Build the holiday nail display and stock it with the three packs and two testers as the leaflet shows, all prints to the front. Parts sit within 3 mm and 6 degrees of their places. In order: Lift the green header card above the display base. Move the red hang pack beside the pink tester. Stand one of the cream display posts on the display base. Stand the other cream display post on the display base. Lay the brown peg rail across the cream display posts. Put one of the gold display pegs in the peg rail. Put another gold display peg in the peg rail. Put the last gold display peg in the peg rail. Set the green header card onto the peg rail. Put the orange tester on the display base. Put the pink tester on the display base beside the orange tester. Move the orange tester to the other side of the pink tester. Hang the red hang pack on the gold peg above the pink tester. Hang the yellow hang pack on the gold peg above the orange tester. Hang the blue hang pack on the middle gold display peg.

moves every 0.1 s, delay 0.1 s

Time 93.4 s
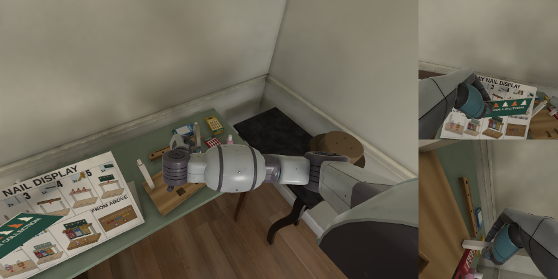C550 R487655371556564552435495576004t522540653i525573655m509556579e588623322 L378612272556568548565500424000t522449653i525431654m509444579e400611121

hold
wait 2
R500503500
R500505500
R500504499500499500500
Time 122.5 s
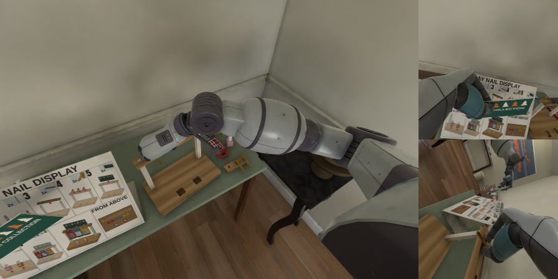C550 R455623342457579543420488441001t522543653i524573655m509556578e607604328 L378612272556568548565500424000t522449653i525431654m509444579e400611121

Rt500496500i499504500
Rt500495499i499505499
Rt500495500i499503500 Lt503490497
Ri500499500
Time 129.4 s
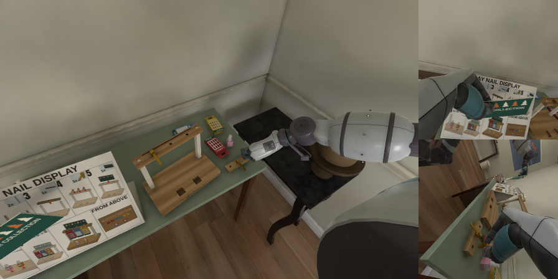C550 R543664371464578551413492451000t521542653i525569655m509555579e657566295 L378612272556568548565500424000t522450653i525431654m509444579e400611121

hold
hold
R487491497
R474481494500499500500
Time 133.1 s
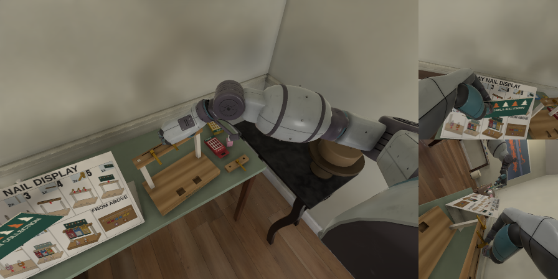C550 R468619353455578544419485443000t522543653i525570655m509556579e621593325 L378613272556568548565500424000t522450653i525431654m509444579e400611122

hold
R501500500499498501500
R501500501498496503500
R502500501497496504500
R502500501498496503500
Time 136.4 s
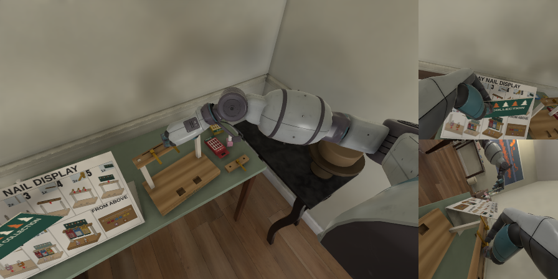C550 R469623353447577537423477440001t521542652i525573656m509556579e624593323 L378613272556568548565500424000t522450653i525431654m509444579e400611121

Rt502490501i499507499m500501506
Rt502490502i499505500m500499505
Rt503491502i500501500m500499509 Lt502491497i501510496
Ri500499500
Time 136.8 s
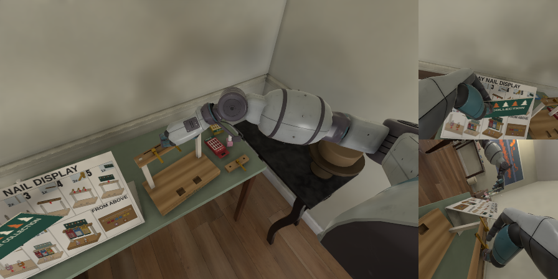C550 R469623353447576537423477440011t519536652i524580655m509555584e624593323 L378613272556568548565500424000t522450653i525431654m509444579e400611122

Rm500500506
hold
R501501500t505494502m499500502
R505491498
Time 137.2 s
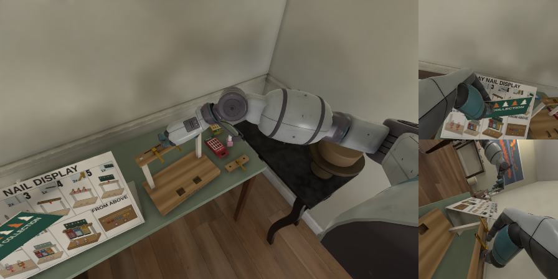C550 R469623353447576537423477440012t519534653i524579655m509554591e624593323 L378613272556568548565500424000t522450653i525432654m509444579e400611122

R510480495t505495502m500500501
R520474493t502500500
R531478493501501499500t498506499
R538498498501502499500t497507499
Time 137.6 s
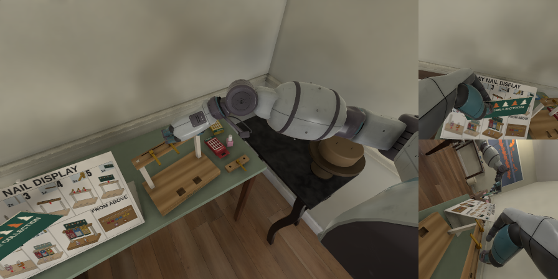C550 R475615351448577538423477440016t524530654i524579655m509554592e629588322 L378612272556568548565500424000t522450653i525432654m509444579e400611121

R541519505501502499500t498506499
R541531509501502499500
R541532511502503498500t500502500
R541533510502503498500
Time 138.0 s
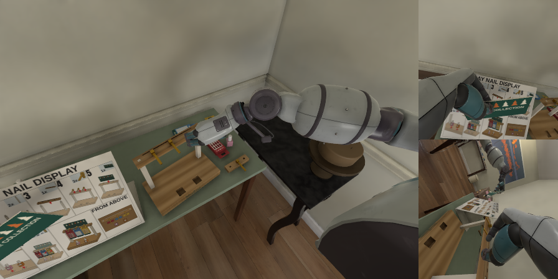C550 R493622353451577541421480443010t522536653i524579655m509554592e642579312 L378612272556568548565500424000t522450653i525432654m509444579e400611121

R541533508502502498500
R541532508501502498500
R541532509501503498500
R541532510502503498500
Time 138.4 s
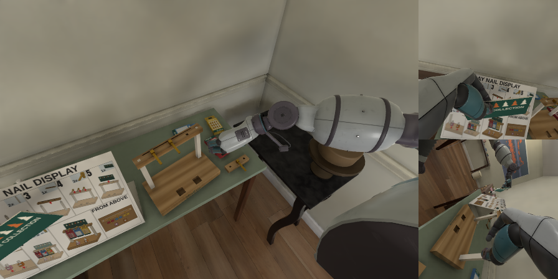C550 R511636357454577545418483445009t522537653i524579655m509554592e652570303 L378612272556568548565500424000t522450653i525432654m509444579e400611122

R541532510502503498500
R541532510502503498500e510482490
R540532509502503498500
R533531509
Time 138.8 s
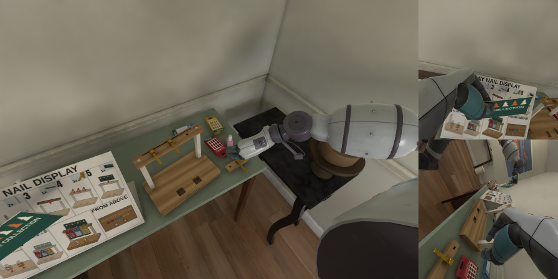C550 R529650361458577549415487449009t522537653i524579655m509554592e658563297 L378612272556568548565500424000t522450653i525432654m509444579e400611121

R525532507501502499500
R513530506
R503525505
R499514502
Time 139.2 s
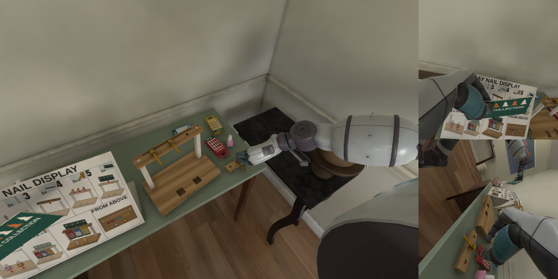C550 R538663364460576551414488450009t522537653i524579655m509554592e658565294 L378612272556568548565500424000t522450653i525432654m509444579e400611121

R499505500
hold
hold
hold
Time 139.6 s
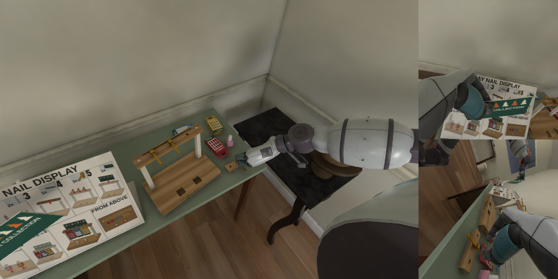C550 R537665364461576551414489450009t522537653i524579655m509554592e658568294 L378612272556568548565500424000t522450653i525432654m509444579e400611121

R499507502500499500500
R497514504500498500500
R496517504500498500500
R497514503
R498512502500499500500
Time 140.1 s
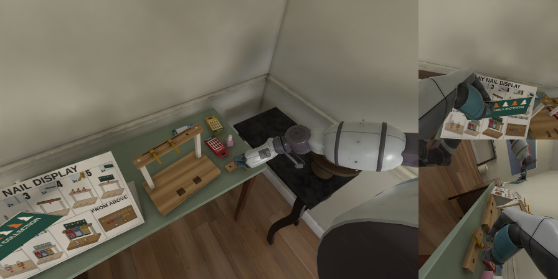C550 R536670365459576550415489448009t522537653i524579655m509554592e656574294 L378612271556568548565500424000t522450653i525432654m509444579e400611121

R498509501
hold
Lt501490497
hold
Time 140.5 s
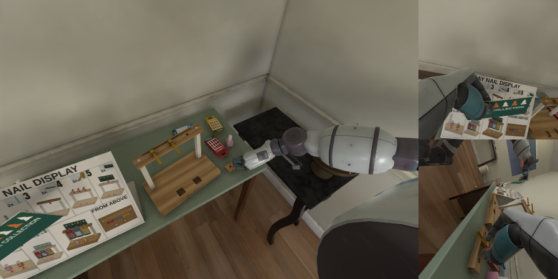C550 R536674366459576550416488448009t522537653i524579655m509554592e654578294 L378612272556568548565500424000t522450653i525432654m509444579e400611121

R500501500
Rt500502500i500499500
Rt500505500i500496500
Rt500506500
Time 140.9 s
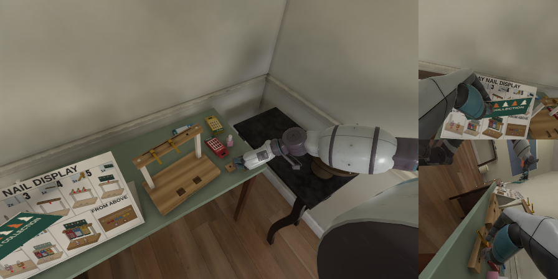C550 R536674366459576550416489448008t521538653i524578655m509554592e654578294 L378612272556568548565500424000t522450653i525432654m509444579e400611121

R500500500t500506500i500496500
Rt500505500i500496500
Rt500505500i500496500
Rt500502499i500499499
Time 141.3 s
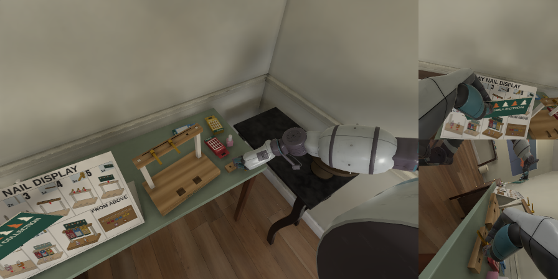C550 R536674366459576550416489448000t521544654i524574655m509554592e654578294 L378612272556568548565500424000t522450653i525432654m509444579e400611121

Rt501506498i501495498m500500499
Rt501510496i502490496m500499496
Rt501511496i502489496
Ri502489497m500500496
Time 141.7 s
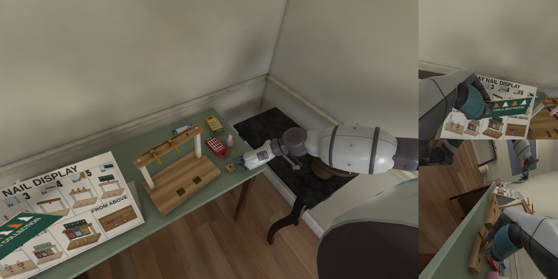C550 R536674366459576550416489448000t521546653i524573654m509554590e654578294 L378612272556568548565500424000t522450653i525432654m509444579e400611121

R500498501498500499500m500500496
R499495501497500498500m500500496e498492508
R499490501497500497500i501490497m500500496
R499483501
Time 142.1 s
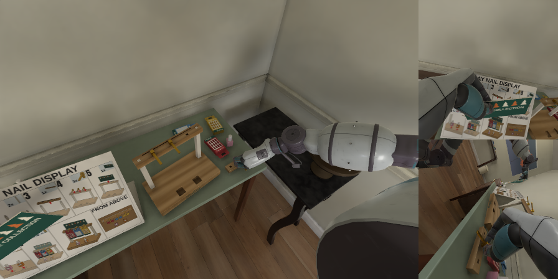C550 R535673366460578548415489448000t521546653i525573655m509554585e654577296 L378612272556568548565500424000t522450653i525432654m509444579e400611121

R496473499500499500500m500500496
R491461498501499501500
R481456497501499501500
R471455497t502510497m500501498
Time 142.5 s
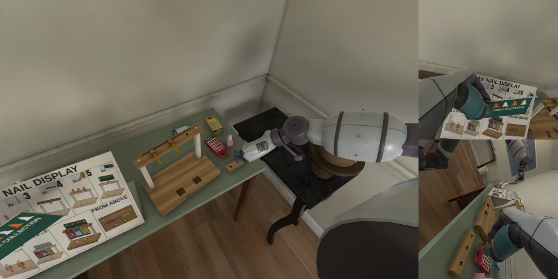C550 R532659366460578548416489447000t521546653i524573654m509554581e655569297 L378613272556568548565500424000t522450653i525432654m509444579e400611122

R467456497500499500500
R466456497500498500500
R466455497500498500500e491501515
R466455498500498500500m500501499
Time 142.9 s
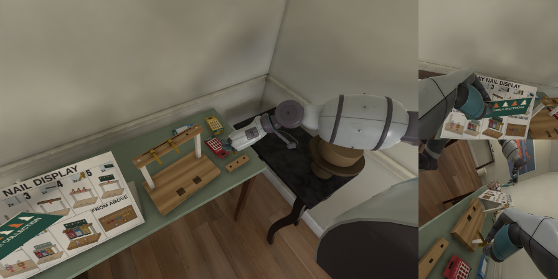C550 R518640365459578547417489446000t521546653i524573654m509555579e654567301 L378613272556568548565500424000t522450653i525432654m509444579e400611121

R466455498500498500500
R464456499500498500500
R462460503500497499500
R458466504500496499500
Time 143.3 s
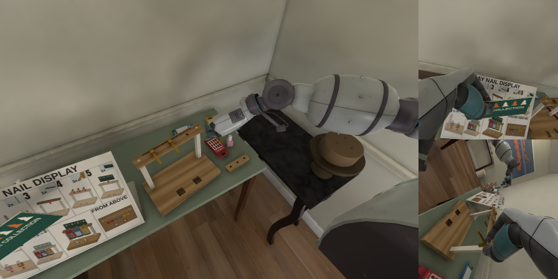C550 R503621364458578546418490443000t521546653i524573654m509556579e648570309 L378612272556568548565500424000t522450653i525432654m509444579e400611121

R453476501500497499500e462522533
R453488497500498500500
R469504497
R488517497
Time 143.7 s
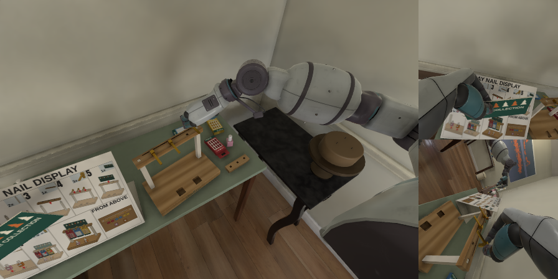C550 R484613364457579544421490439000t521546653i524573654m509556579e633580322 L378613272556568548565500424000t522450653i525432654m509444579e400611121

R500514498
hold
hold
hold
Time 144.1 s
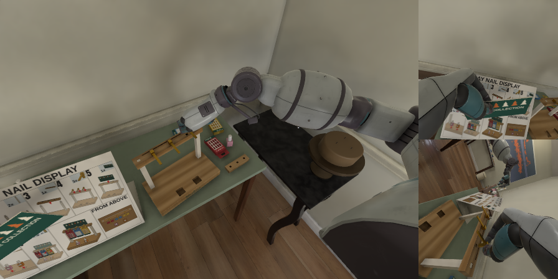C550 R483617364457579544421490440000t521546653i524573654m509556579e630583323 L378612272556568548565500424000t522450653i525432654m509444579e400611122

hold
R500500500500500499500
hold
hold
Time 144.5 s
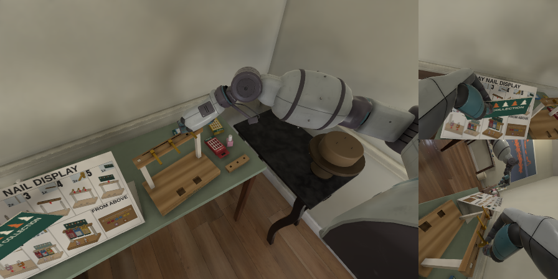C550 R483617364457579544421491440000t521546653i524573654m509556579e631583323 L378613272556568548565500424000t522450653i525432654m509444579e400611121

R500502501498500502500
R500503502497501504500
R500505502496501504500
R500504502497500503500
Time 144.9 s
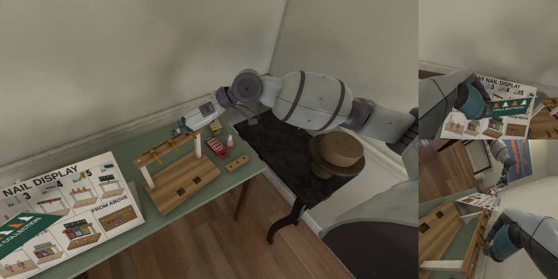C550 R483618364455579542421487441000t521546653i524573654m509556579e631584322 L378613272556568548565500424000t522450653i525432654m509444579e400611121

R500503501
hold
hold
hold
hold
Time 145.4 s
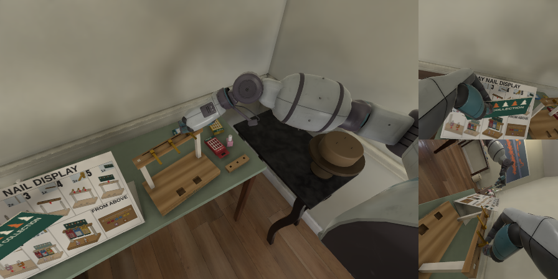C550 R483619364454579540421484441000t521546653i524573654m509556579e631585322 L378613272556568548565500424000t522450653i525432654m509444579e400611121

R500502500
R500503500
R500504500
R500503500
R500502500
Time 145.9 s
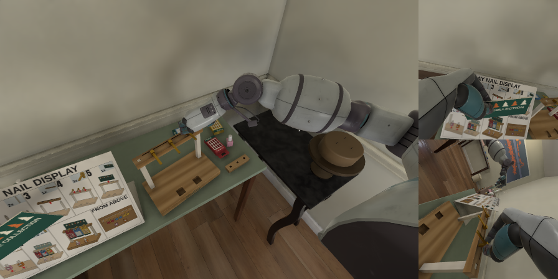C550 R483621364454579540421484441000t521546653i524573654m509556579e631585321 L378613272556568548565500424000t522450653i525432654m509444579e400611121

R500501500
hold
hold
hold
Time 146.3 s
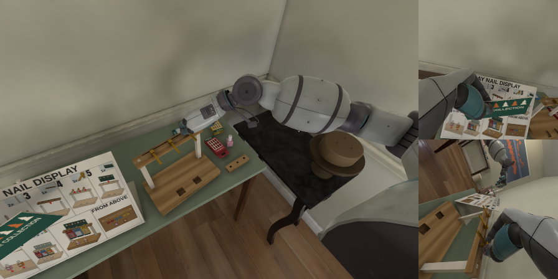C550 R483621364454579540421484441000t521546653i524573654m509556579e631585321 L378612272556568548565500424000t522450653i525432654m509444579e400611121

R500505500
R499509500500500499500
R499508500
hold
hold
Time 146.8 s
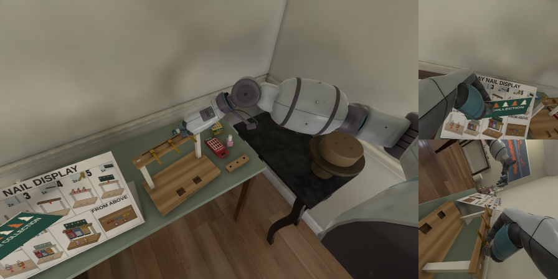C550 R482624364454579540421484441000t521546653i524573654m509556579e631586321 L378612272556568548565500424000t522450653i525432654m509444579e400611121

Rt502507498i501492497
Rt501502499i501497499
Rt500499500i500501500
hold
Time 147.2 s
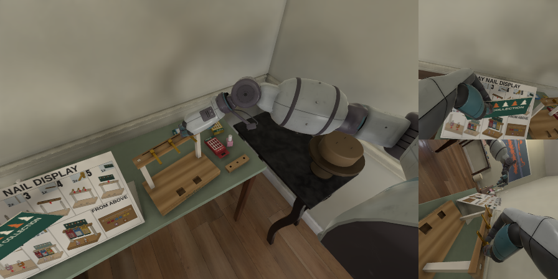C550 R482624364454579540421485441000t520545653i524573654m509556579e631586321 L378613272556568548565500424000t522450653i525432654m509444579e400611122

Rt500499500
Rt501499500i500501500
Rt501496500i500503500
Rt502490501i499508500m500499503
Rt502484501i498511500m500500505
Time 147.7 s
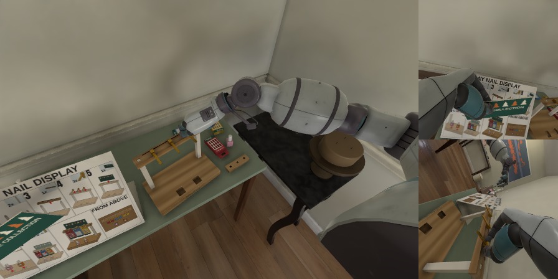C550 R482624364454579540421485441001t520544652i524576655m509556579e631586321 L378613272556568548565500424000t522450653i525432654m509444579e400611121

Rt503483501i499508500m500498509
Rt503485500i499503500m500499509
Rt504488501m500498506
Rt505490501m500499504 L500498502t500489496i501509497
